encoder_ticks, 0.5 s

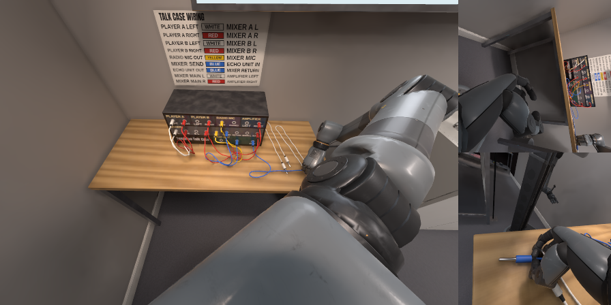R joints 29 97 -104 68 -23 71 23, 182 -577 799, -21 -3 -98, -15 99 0, 0, tips 17 37 107, 24 52 109, 6 44 64, -14 43 57. L joints -49 35 -40 77 -9 63 118, 84 144 738, 21 -96 20, -87 -9 49, 12, tips 17 -26 108, 26 -66 109, 6 -44 75, -13 -40 67. Torso joints 695. Base. Head -35 52. Camera 111 -43 1443, 50 -36 -79, -58 -82 0
2380,3155,859,2827,1790,2861,2306,0,17,37,107,24,52,109,6,44,64,-14,43,57,1494,2443,1591,2930,1949,2764,3388,12,17,-26,108,26,-66,109,6,-44,75,-13,-40,67,695,0,0,2048,1646,2641

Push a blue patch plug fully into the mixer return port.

2451,3272,912,2954,1645,2911,2359,0,19,48,102,23,42,102,6,45,64,-13,43,57,1494,2443,1591,2930,1949,2764,3388,12,17,-26,107,26,-67,109,6,-44,75,-13,-40,67,695,0,0,2048,1647,2641
